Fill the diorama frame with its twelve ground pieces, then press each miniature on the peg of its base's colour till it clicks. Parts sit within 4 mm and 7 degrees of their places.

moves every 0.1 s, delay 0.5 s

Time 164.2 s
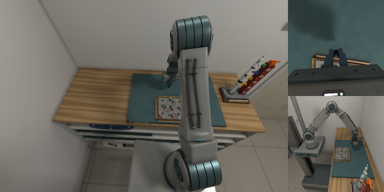C555 R547671384500600501597500523013e532548328

R521511470500493500500
R511515485500497500500
R504512495
hold
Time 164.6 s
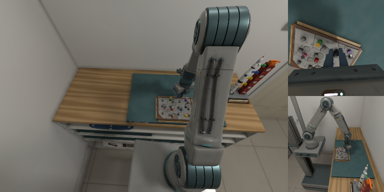C555 R562671362500600501591500541013e545539319

hold
hold
hold
R500501500
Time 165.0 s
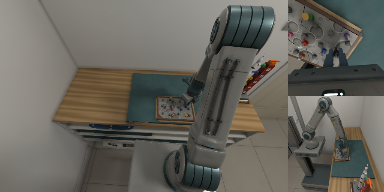C555 R570675351500600500587500549013e554537316

R500504500
R500508500
R500508500
R500507501
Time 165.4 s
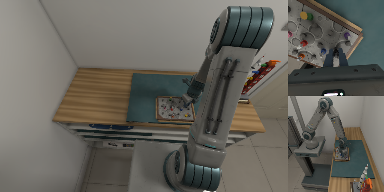C555 R570676351500600500587500549013e554538317

hold
R500502500
hold
hold
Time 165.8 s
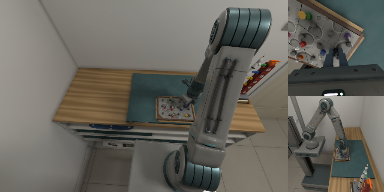C555 R570678351500600500587500549013e555539318

R500504500
R500508499
R500511499
R500513500
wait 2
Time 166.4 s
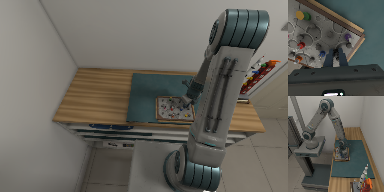C555 R570679351500600500587500549013e555540319

R500508500
R500504500
R500500500
R500496500
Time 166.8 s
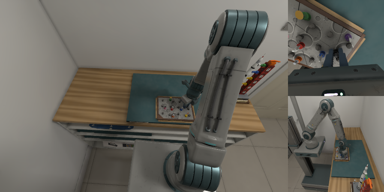C555 R570680352500600500587500549014e556541321

hold
R500497499
hold
hold
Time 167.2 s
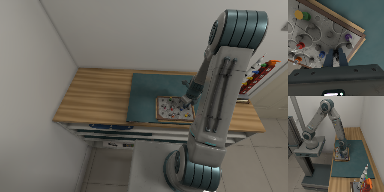C555 R570680351500600500587500549013e556541320

R500502500
R500505500
hold
R500501500500499500510
